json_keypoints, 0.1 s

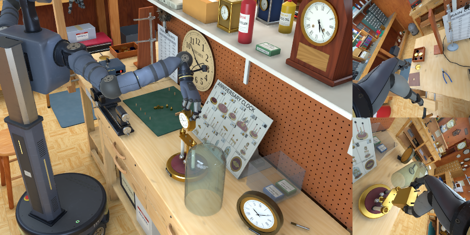R 66 -806 286, -20 13 -97, -53 -85 -1, 50, tips 13 14 124, 24 79 126, 7 79 125, -10 43 56, -22 42 50. L 540 175 456, 0 0 -100, -100 0 0, 96, tips 15 12 123, 21 -106 124, 4 -106 125, -13 -107 122, -28 -104 102. Base. Camera -1114 -1381 1111, 74 40 -54, 48 -88 0
{"right": {"points": [90.3, -822.7, 402.8, 84.8, -777.0, 286.6, 47.7, -836.0, 286.0], "thumb": [13.4, 14.2, 124.3], "index": [23.9, 78.8, 125.7], "middle": [6.7, 79.2, 125.4], "ring": [-10.1, 43.2, 55.7], "little": [-21.9, 41.9, 50.5]}, "left": {"points": [540.0, 175.4, 576.3, 482.0, 175.4, 456.3, 598.0, 175.4, 456.3], "thumb": [15.1, 12.0, 123.1], "index": [21.1, -105.7, 124.2], "middle": [4.0, -106.2, 125.3], "ring": [-12.5, -106.9, 121.5], "little": [-28.1, -104.4, 102.2]}, "base": [0.0, 0.0, 0.000]}

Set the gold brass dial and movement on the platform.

{"right": {"points": [85.0, -825.0, 391.4, 75.8, -785.7, 275.1, 45.3, -831.6, 275.1], "thumb": [15.5, 49.2, 115.3], "index": [21.6, 60.6, 122.5], "middle": [6.1, 60.6, 120.1], "ring": [-10.2, 43.5, 55.5], "little": [-21.5, 41.9, 50.5]}, "left": {"points": [540.1, 176.1, 576.2, 482.1, 176.1, 456.2, 598.1, 176.1, 456.2]}}
